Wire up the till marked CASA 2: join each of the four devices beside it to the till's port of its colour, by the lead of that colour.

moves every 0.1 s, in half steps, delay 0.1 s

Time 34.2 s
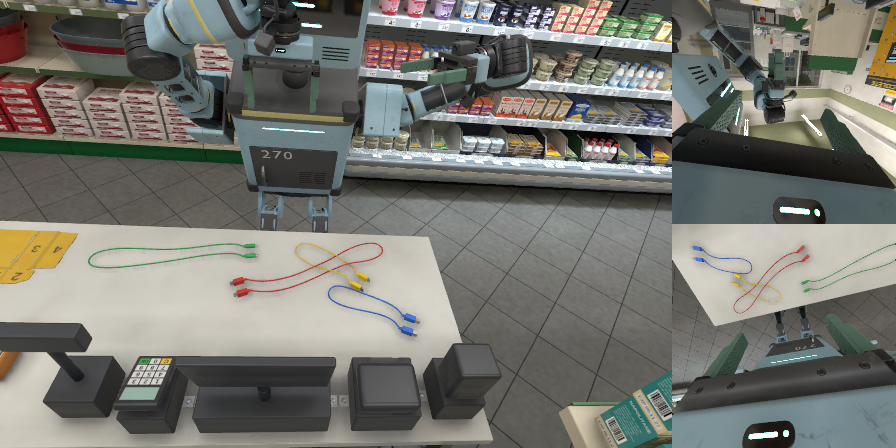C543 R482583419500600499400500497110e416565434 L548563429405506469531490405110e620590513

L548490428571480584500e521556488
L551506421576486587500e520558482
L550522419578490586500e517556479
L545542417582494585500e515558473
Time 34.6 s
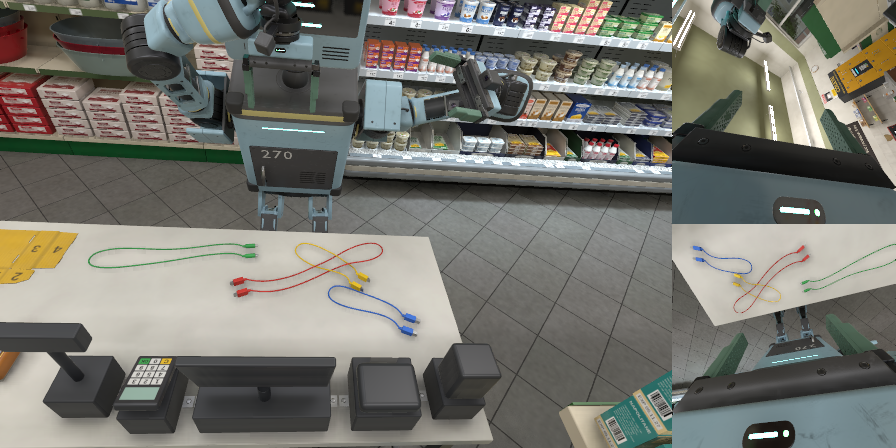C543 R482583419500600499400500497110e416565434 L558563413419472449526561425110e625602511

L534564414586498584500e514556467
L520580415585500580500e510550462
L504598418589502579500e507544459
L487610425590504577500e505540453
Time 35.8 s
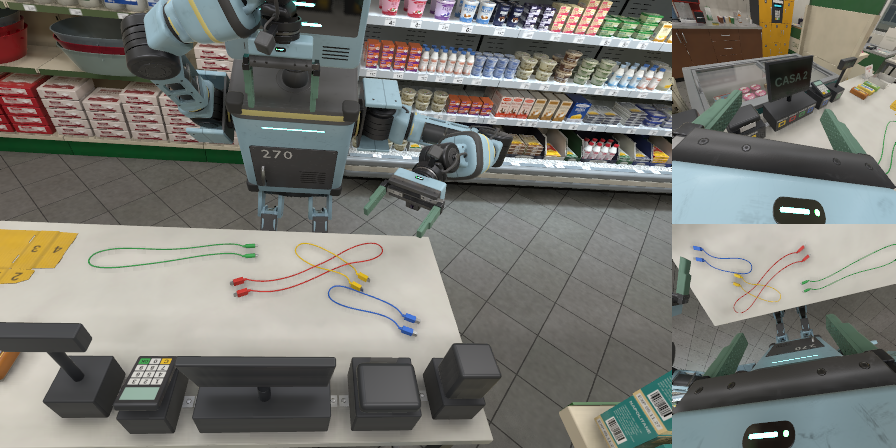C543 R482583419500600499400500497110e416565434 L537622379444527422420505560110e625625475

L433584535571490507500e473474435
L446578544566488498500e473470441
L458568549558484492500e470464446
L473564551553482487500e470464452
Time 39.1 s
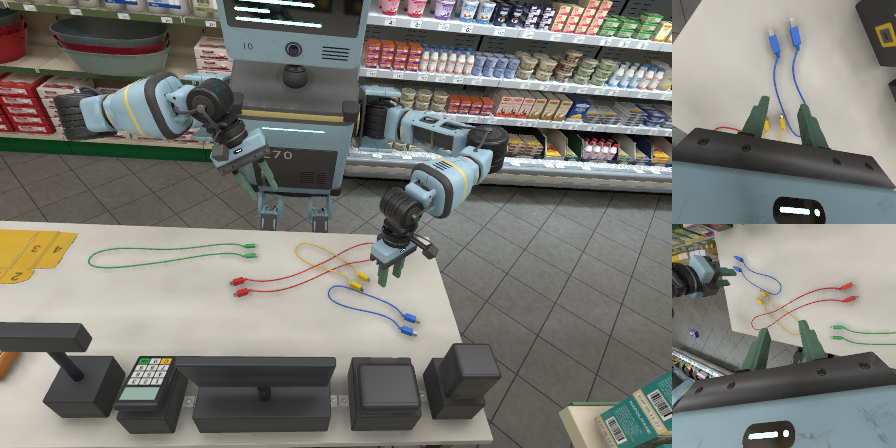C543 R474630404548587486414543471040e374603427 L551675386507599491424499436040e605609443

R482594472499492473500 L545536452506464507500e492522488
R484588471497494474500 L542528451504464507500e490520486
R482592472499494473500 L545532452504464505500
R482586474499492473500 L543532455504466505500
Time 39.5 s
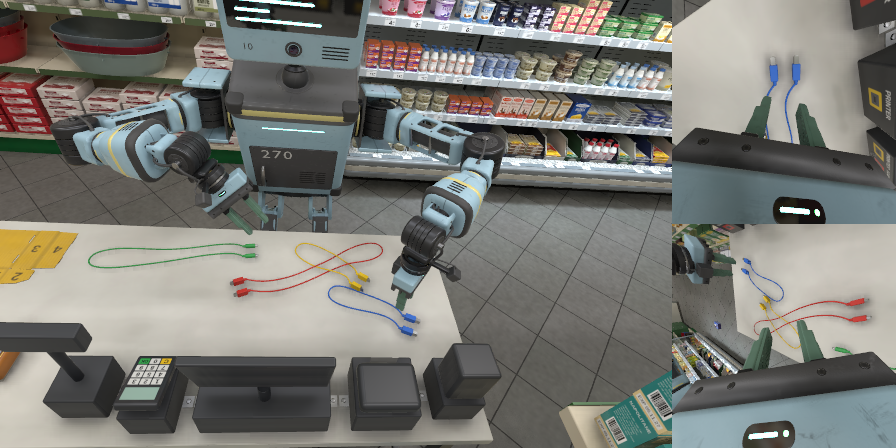C543 R470650398566575488427559466036e363621432 L561683375504600496444499417036e603614440

R485570477498494478500 L536526459504470505500
R491554484500496484497 L529522469503476503500
R495530491500498492497 L516512483501486502500
R499510498499500496500 L507504494
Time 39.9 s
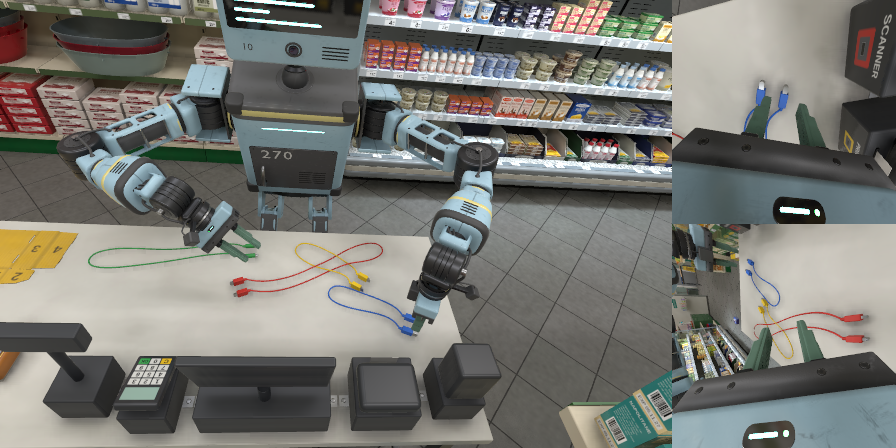C543 R467666394578562491439570462035e358635438 L569689366501600500464500407036e599618436

R500500500 L501500498
L500500500500500500500
hold
hold
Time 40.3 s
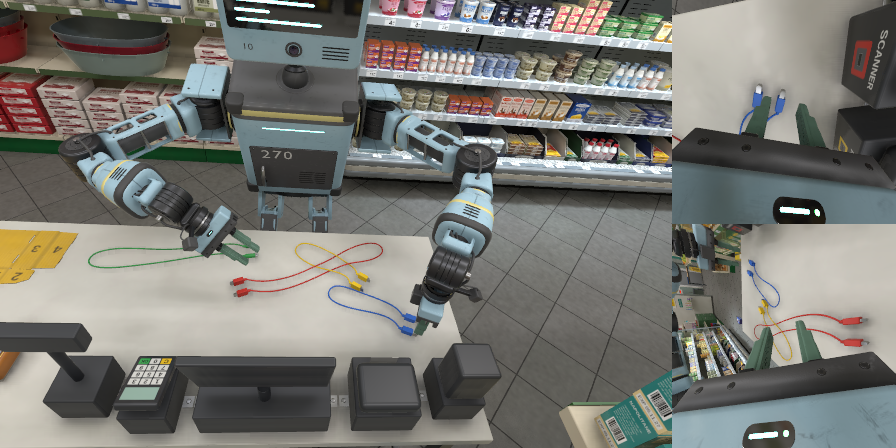C543 R467667393579561491441571462033e358636439 L569689365500600500467500406036e599619436

L500500500
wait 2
L496526501500502500500
L495552504
L497558503
L499546502e495514495
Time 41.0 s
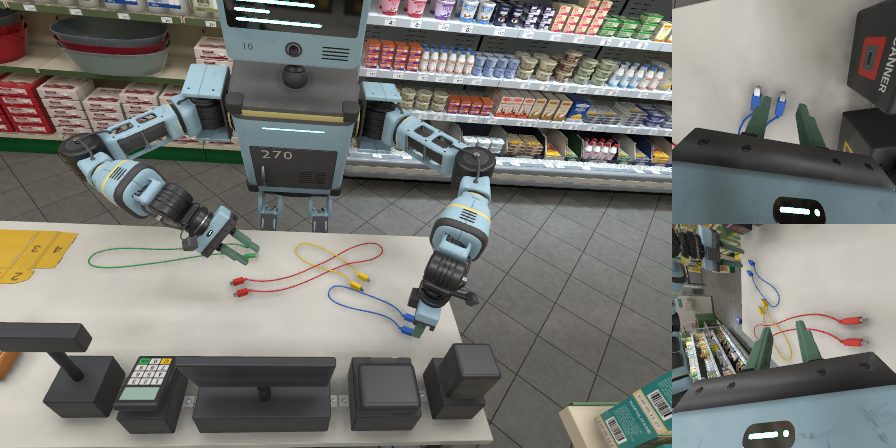C543 R467667393579561491441571462033e358636439 L569695366500600500466500406036e599622436

L499528502
L500512500
hold
hold
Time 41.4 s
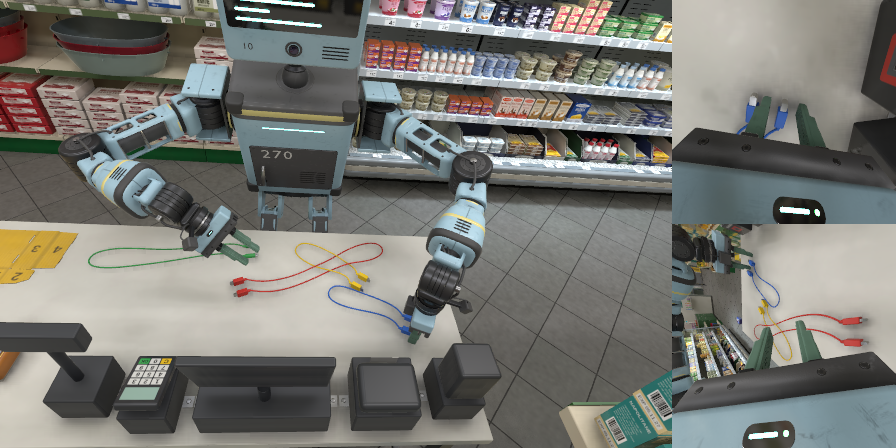C543 R467667393579561491441571462033e358636439 L569702366500600500466500406036e598624435

L500500500500500500464
hold
hold
hold
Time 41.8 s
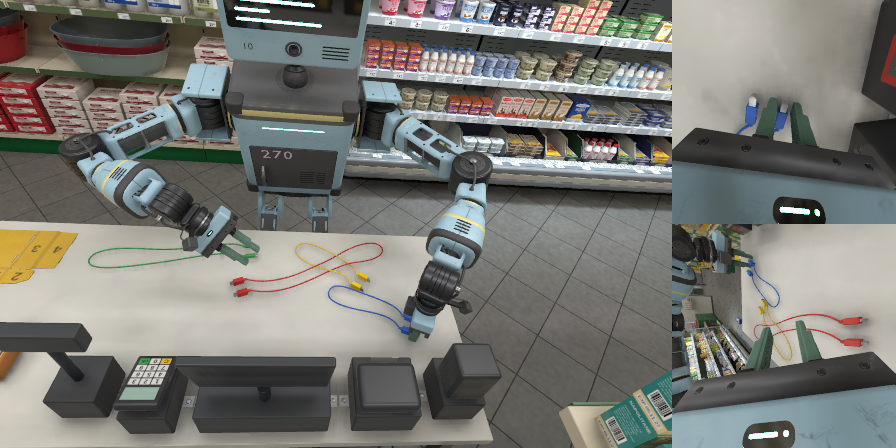C543 R467667393579561491441571462033e358636439 L569702366500600500466500406014e598624435

hold
hold
L494472502
L485444504498502501500
L467440507493508504500
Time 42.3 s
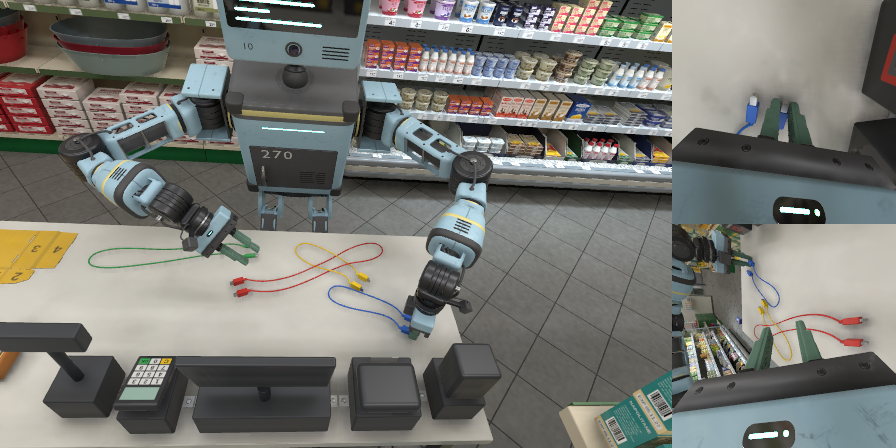C543 R467667393579561491441571462033e358636439 L568700366500600500466500406013e598623435

L450458514488514508500
L428472518480518510500
L412478520477520513500e514488515
L403480523477522515500e509490510
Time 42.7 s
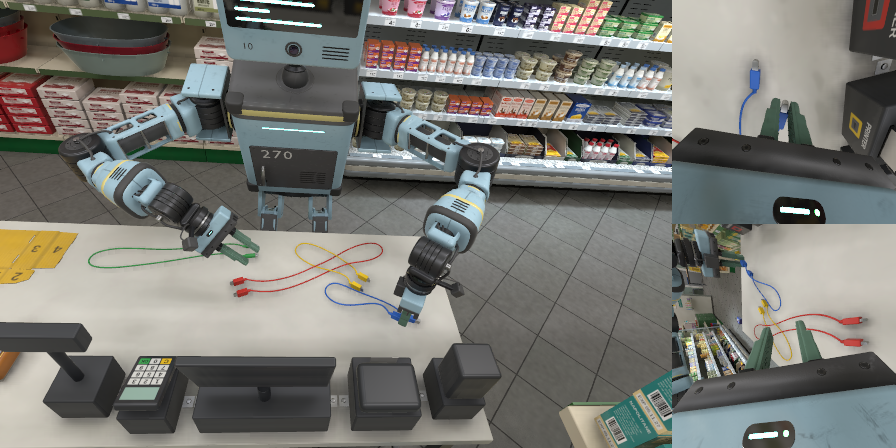C543 R467667393579561491441571462033e358636439 L557690369495599490457489410013e602619439

L401482524477522513500e503496503
L401488524475522513500e502502501
L401488524475522515500e497504497
L401488524478524517500e494510493
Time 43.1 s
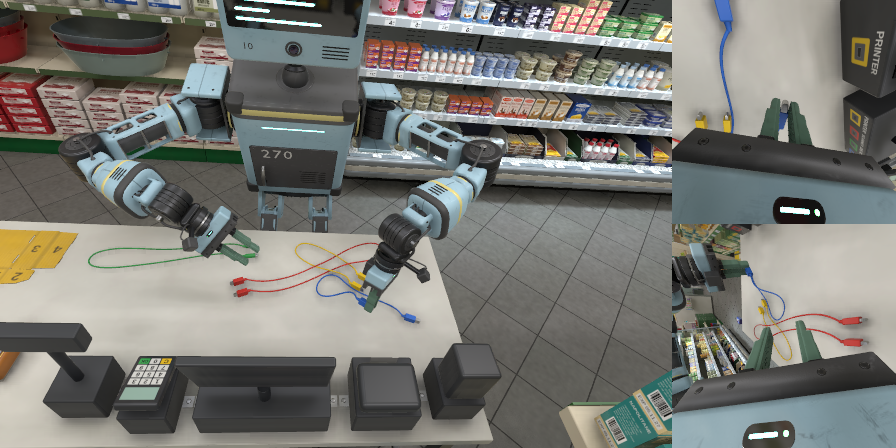C543 R467667393579561491441571462033e358636439 L536686374482595474445469422013e603618440

L401490524481524520500e489514489
L401496524481522522500e486518485
R504504499 L400494522481522522500e483520484
R524518497 L401496524481522520500e478526481
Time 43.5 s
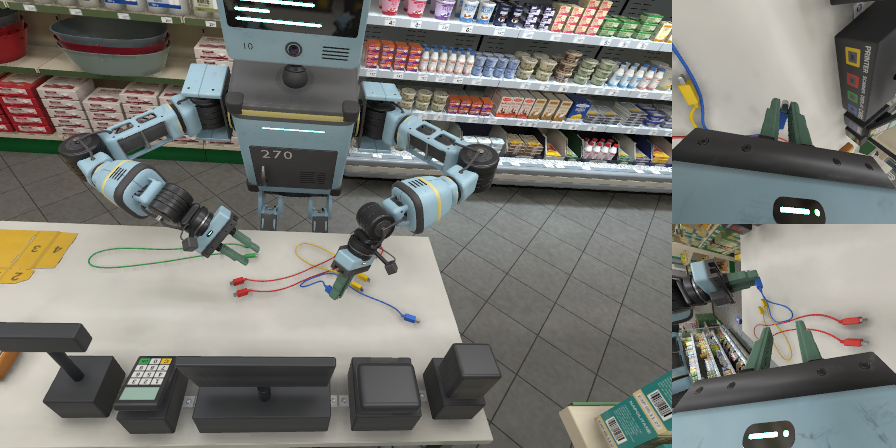C543 R467667393579561491441571462033e358636439 L514684380463586464439449439013e601620437

R544534494 L403496523481522520500e476528480
R550542494 L418500519484520517500e476530482
R546536493 L437498513487514514500e482526486
R530522496 L463498508492508508500
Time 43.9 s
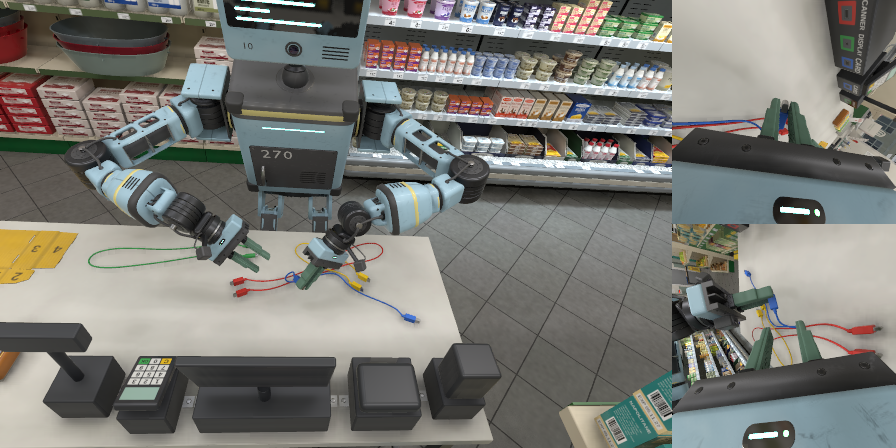C543 R474673393579561491441571462033e363639434 L493683385446574461439433457013e595626433

R513510501 L485500504497504503500
hold
hold
hold
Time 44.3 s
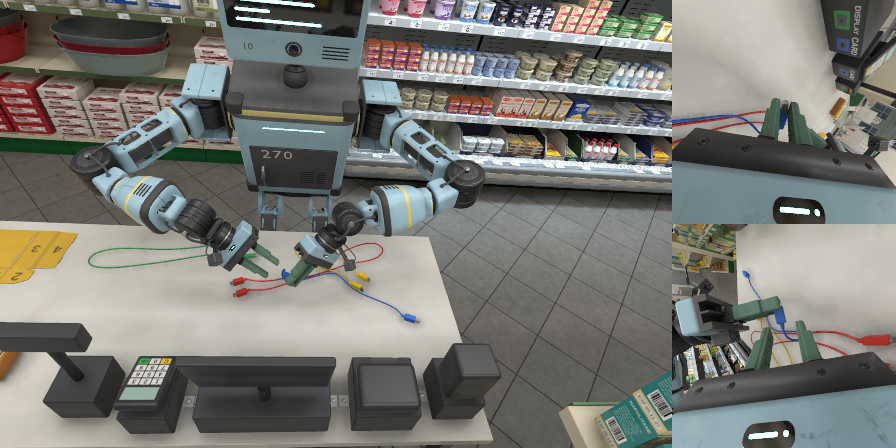C543 R479676392579561491441571462033e366641432 L488683386441571461441429462013e593628432

hold
R523512500498498499500
R543524498497496497500e531514479
R547528497e535514478
R536524496e531512483
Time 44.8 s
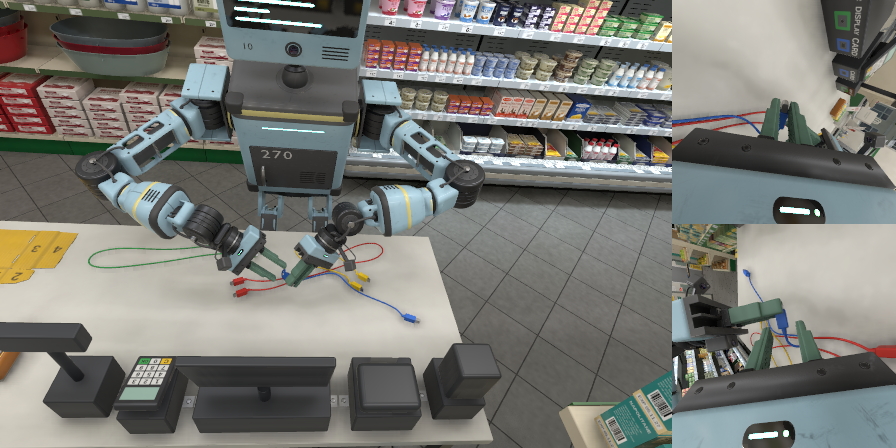C543 R484680392580560492442571460033e370643430 L488683386441571461440429462013e593628432

R522516498
R508510500
R502504499
hold
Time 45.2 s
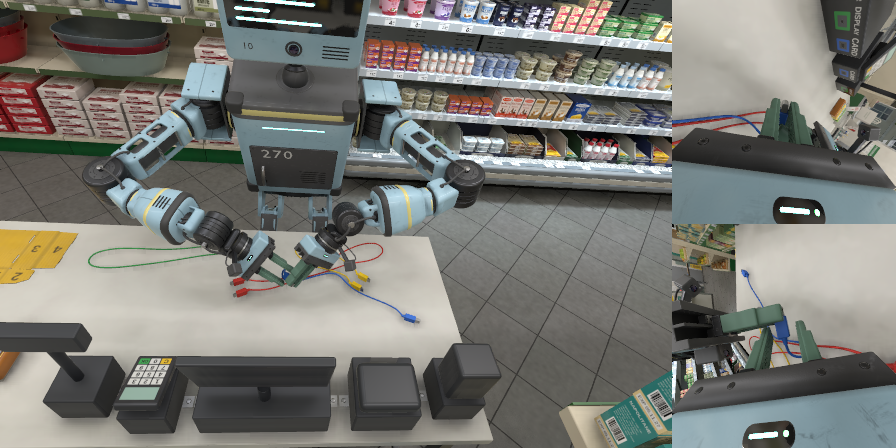C543 R489683391580560492442571460033e374645427 L488683386441571461441429462013e593628432

hold
R500500500500500500467
hold
hold
hold
